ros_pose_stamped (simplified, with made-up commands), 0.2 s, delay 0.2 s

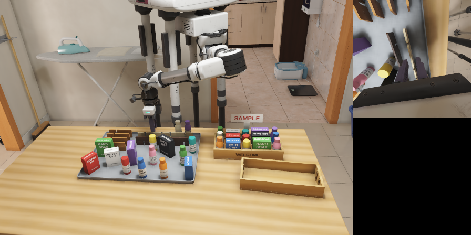R 300 -389 74, 0 0 -100, -77 64 0, 21. Base. Camera 1364 -864 759, -76 43 -49, 53 85 -7
pose: {position: {x: 0.3001, y: -0.3885, z: 0.0741}, orientation: {x: -0.426, y: 0.905, z: -0.002, w: 0.000}}
gripper: {position: 0.0205}
base: {forward: 0.0000, left: 0.0000, turn_left: 0.000}

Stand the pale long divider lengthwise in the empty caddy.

pose: {position: {x: 0.3069, y: -0.3851, z: 0.0406}, orientation: {x: -0.421, y: 0.907, z: -0.003, w: 0.000}}
base: {forward: -0.0001, left: 0.0000, turn_left: 0.000}
